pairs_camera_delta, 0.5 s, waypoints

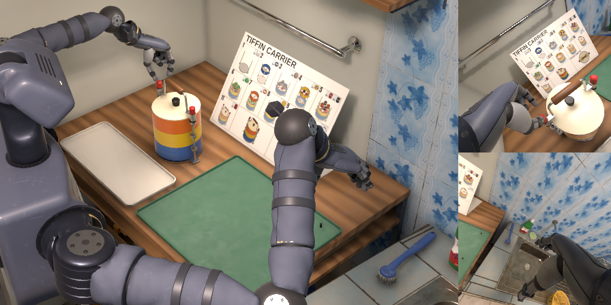R 202 71 1404, 1 78 63, 88 -30 36, 96, tips 15 -12 123, 21 106 124, 4 106 125, -13 107 122, -28 104 102. L -193 -226 2055, 14 84 52, -88 34 -33, 13, tips 16 -27 125, 15 -67 126, 6 -43 74, -10 -40 65, -21 -39 59. Base. Camera 1332, -1 -78 -63

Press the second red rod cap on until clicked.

R: position x=+1 y=+0 z=+1 | L: position x=+8 y=-3 z=+4 grip=+1 thumb thumb_x=+0 thumb_y=+0 thumb_z=+0 index index_x=+0 index_y=+0 index_z=+0 middle middle_x=+0 middle_y=+0 middle_z=+0 ring ring_x=+0 ring_y=+0 ring_z=+0 little little_x=+0 little_y=+0 little_z=+0 | base forward=+0 left=+0 turn_left=+0.0
